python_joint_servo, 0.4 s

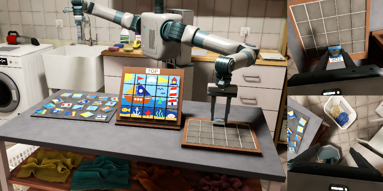R joints 115 53 -94 115 -70 98 -96, 509 -278 301, 0 0 -100, -35 -94 0, 128. L joints 112 120 -108 101 79 -93 29, 208 760 55, 0 0 -100, 74 -68 0, 51. Torso joints 671. Base. Camera 1128 1608 610, -48 -81 -35, -86 51 0
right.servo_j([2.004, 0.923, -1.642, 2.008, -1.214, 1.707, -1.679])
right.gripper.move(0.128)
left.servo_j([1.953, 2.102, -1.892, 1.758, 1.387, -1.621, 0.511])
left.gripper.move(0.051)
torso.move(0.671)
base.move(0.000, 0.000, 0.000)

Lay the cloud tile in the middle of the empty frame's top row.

left.servo_j([1.952, 2.104, -1.930, 1.752, 1.380, -1.582, 0.510])
left.gripper.move(0.045)
